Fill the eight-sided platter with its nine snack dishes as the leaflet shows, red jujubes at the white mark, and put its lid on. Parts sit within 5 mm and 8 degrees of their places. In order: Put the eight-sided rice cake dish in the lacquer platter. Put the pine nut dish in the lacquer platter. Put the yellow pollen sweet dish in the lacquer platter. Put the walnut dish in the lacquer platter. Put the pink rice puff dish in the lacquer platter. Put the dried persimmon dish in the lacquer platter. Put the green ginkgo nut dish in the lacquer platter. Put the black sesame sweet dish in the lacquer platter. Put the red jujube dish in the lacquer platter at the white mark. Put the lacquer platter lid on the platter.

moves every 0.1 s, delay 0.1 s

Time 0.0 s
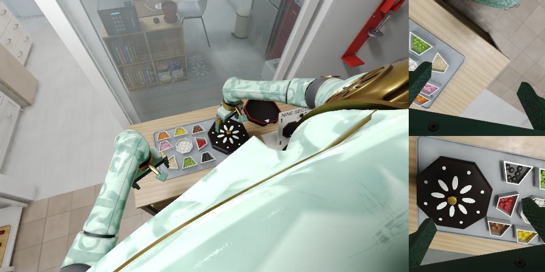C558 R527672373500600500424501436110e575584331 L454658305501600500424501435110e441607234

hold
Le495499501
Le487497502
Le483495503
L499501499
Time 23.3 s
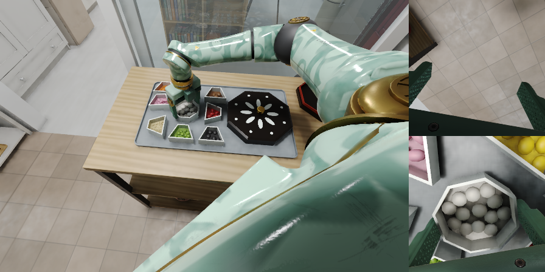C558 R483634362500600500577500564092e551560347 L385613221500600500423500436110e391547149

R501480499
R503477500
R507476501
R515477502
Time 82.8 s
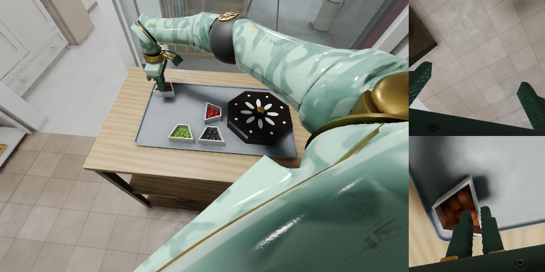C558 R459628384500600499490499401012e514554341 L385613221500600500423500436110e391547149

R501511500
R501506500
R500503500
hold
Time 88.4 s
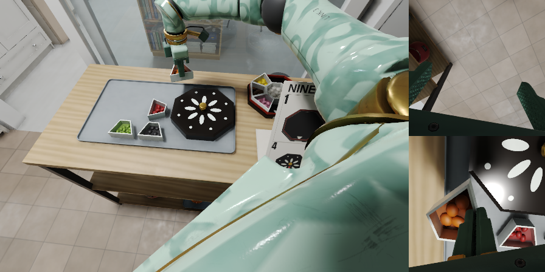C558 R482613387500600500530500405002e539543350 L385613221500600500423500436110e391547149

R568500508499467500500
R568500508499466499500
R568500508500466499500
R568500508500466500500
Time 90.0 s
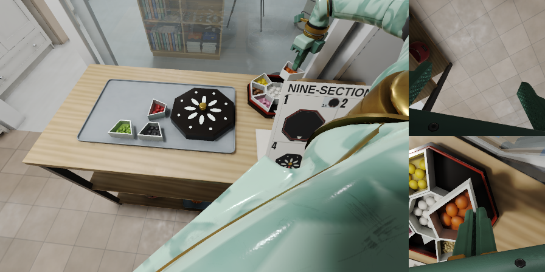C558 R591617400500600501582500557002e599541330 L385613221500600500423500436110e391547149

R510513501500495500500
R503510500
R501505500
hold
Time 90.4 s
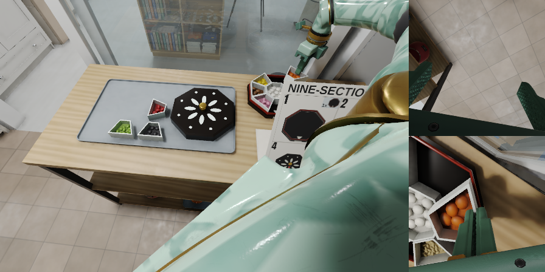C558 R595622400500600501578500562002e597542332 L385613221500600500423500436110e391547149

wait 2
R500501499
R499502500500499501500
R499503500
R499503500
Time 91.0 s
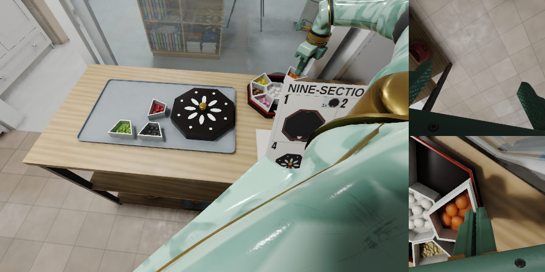C558 R595622401500600501578500562002e597543332 L385613221500600500423500436110e391547149

R499504500
R499505500
R499505499
R499505498
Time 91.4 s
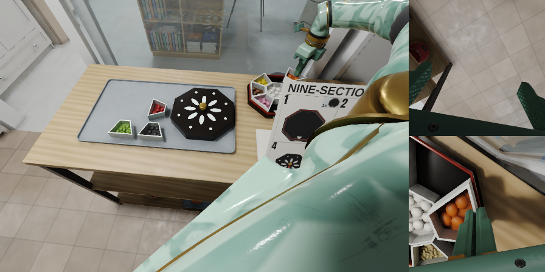C558 R594624401499600501578500563002e596543333 L385613221500600500423500436110e391547149

R499505498
R499505499
R499505499
R500506499
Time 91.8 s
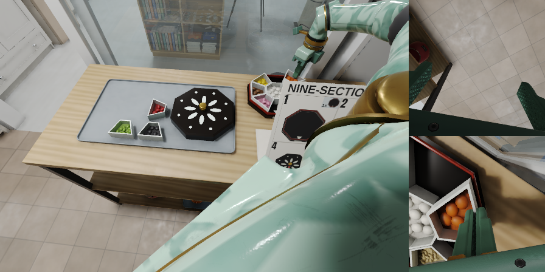C558 R594626400499600501578500563002e596544333 L385613221500600500423500436110e391547149

R500506499
R500506500
R500506500
R501506500
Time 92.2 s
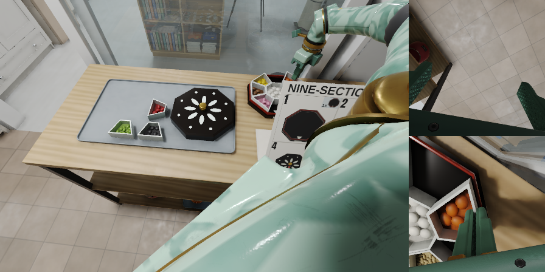C558 R594629400499600501578500563002e595544333 L385613221500600500423500436110e391547149

R501505500
R500505500
R500505500
R501505500
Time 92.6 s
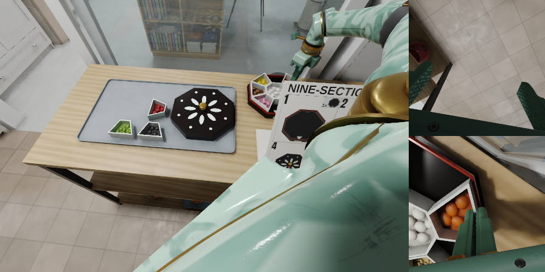C558 R594631400499600501578500563002e594545334 L385613221500600500423500436110e391547149

R500504500
hold
R500500500
hold
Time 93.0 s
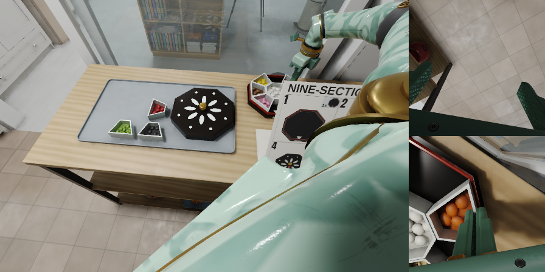C558 R594632401499600501578500563002e593546335 L385613221500600500423500436110e391547149

hold
hold
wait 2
R500500499500500500510
hold
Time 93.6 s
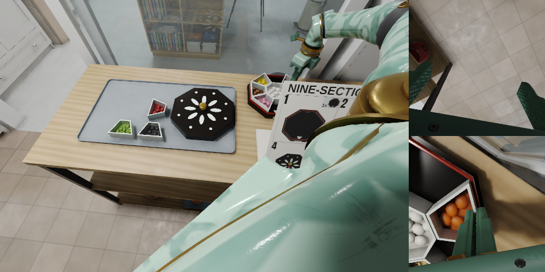C558 R594632400499600501578500563002e593546335 L385613221500600500423500436110e391547149

hold
R500501500
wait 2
R500497500
R500492500
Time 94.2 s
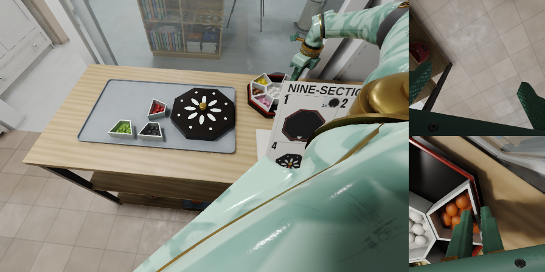C558 R594632400499600501578500563012e593546335 L385613221500600500423500436110e391547149

R500487499
R498483498500501500500
R492480497501503500500
R485479494500506500500
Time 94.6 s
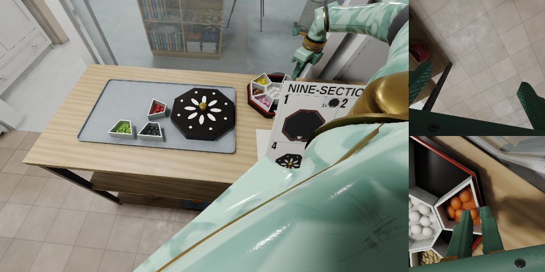C558 R593626400499600501579500562012e596544333 L385613221500600500423500436110e391547149

R475482489500510500500
R466486486500514500500
R456492482499518500500
R447497478499522500500
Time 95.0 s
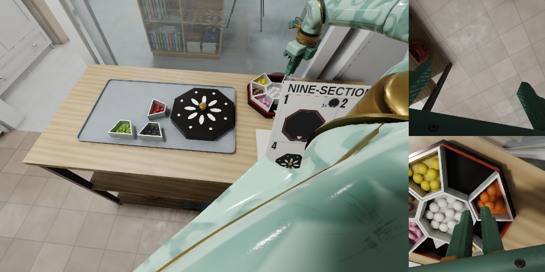C558 R581618395500600502588499547012e601541329 L385613221500600500423500436110e391548149

R442499476500524500500
R441500475500525501500
R439501475499525501500
R439501475499525501500
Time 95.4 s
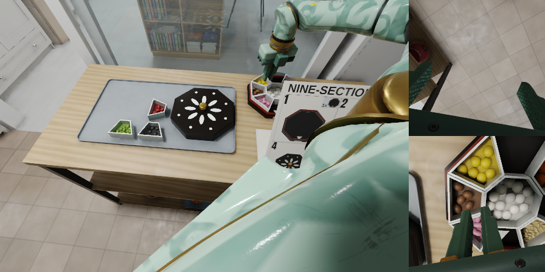C558 R556618385500600502599500513012e600541329 L385613221500600500423500436110e391548149

R439501475499525500500
R440501475499525500500e471500521
R439500475500525500500
R439500476500525501500
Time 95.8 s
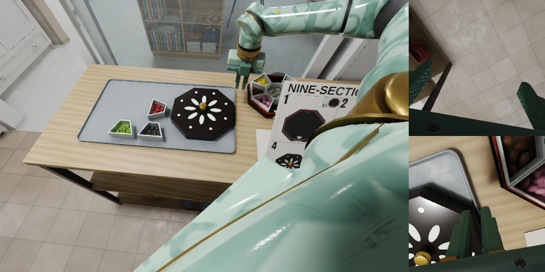C558 R529618375500600502597500477012e590542337 L385613221500600500423500436110e391547149

R440501475500525501500
R440501475500525500500
R440500475500525500500
R440500476500525501500e448505513
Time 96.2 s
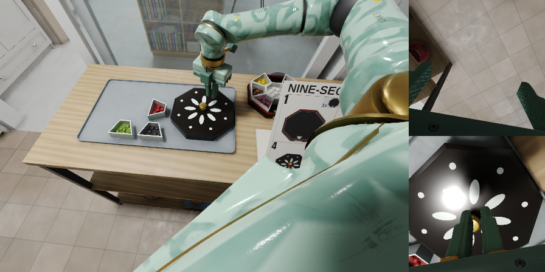C558 R503618364501600502582500443012e573544346 L385613221500600500423500436110e391547149

R440500476500525501500
R440500475500525501500
R440501475499525501500
R439500475500525501500
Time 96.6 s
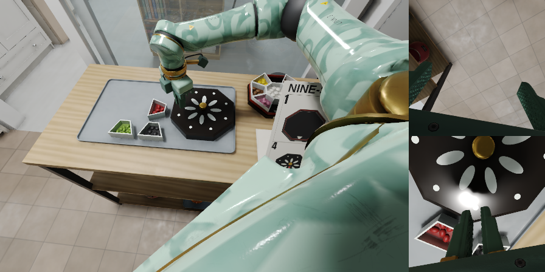C558 R480618355501600501559501419012e550547350 L385613221500600500423500436110e391547149

R440500475500525500500
R440500476500525500500
R442501477500524501500
R446503478500522501500
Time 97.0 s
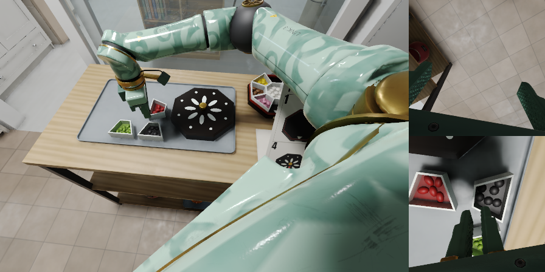C558 R450618343501600500521500402012e524551346 L385613221500600500423500436110e391547149

R455506482500518501500
R464511486501515501500
R474514491501511501500
R483515494501507501500
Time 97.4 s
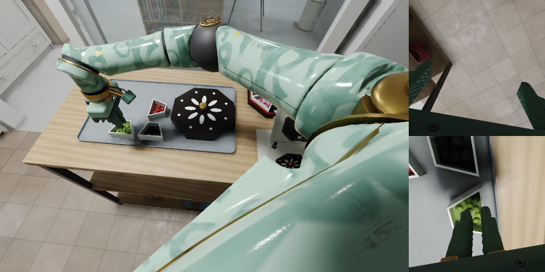C558 R432621335501600500495500400012e504555336 L385613221500600500423500436110e391547149

R492513498500504501500
R497510500
R500505501
hold
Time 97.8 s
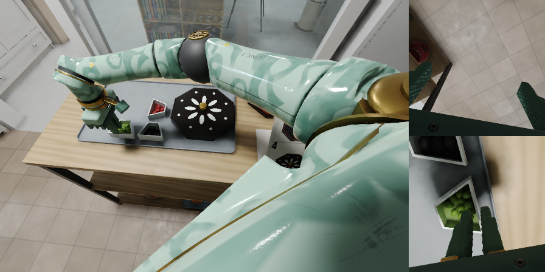C558 R428626334501600499490499401012e499558331 L385613221500600500423500436110e391547149

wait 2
R500501500
hold
R500505500
R500509500501500500500
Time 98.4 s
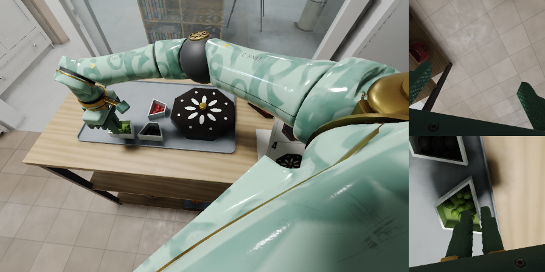C558 R428626334500600500490500401012e499558331 L385613221500600500423500436110e391547149

R499513499
R499514500
R500511500
R501506499500499501500
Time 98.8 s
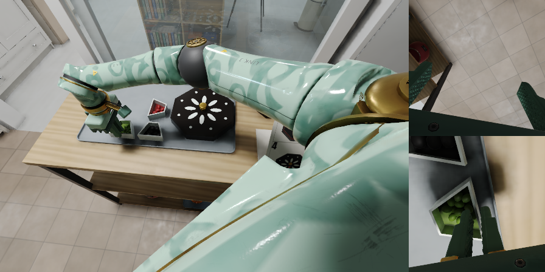C558 R428631334500600500490500401012e498561329 L385613221500600500423500436110e391547149

hold
R500501500
hold
R500500500500500500488
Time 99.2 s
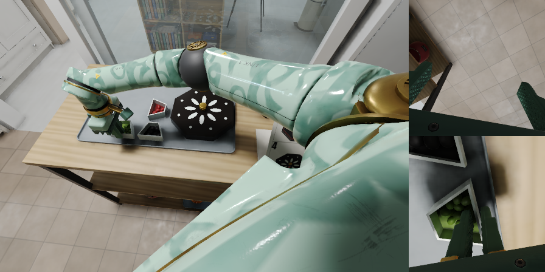C558 R428633334500600500491500400012e498562329 L385613221500600500423500436110e391547149

hold
hold
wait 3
R500497500
R500492500
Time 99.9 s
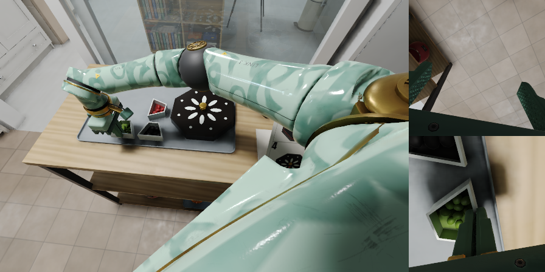C558 R428633334500600500491500400002e498562329 L385613221500600500423500436110e391547149

R501486499
R501482499
R503478501
R505476502500499500500
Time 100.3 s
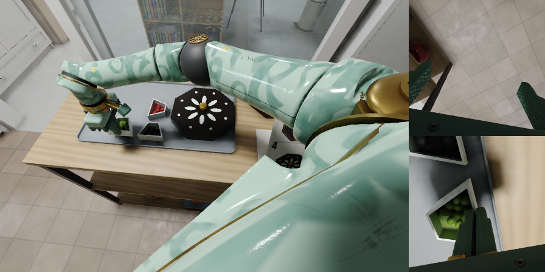C558 R428627334500600500491500400002e499559331 L385613221500600500423500436110e391547149

R512477503500497500500
R521479505500495499500
R532484508500492499500
R541489511500490500500
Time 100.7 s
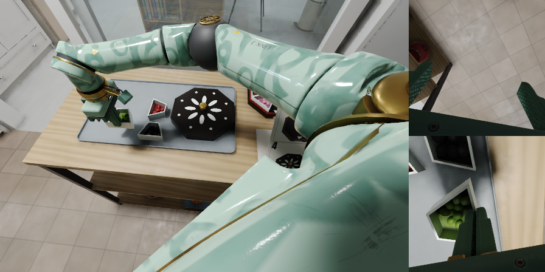C558 R433617336499600501495501400002e505553336 L385613221500600500423500436110e391547149

R550494514499487500500
R558498516499485499500
R562500516499484499500
R564501516500484499500
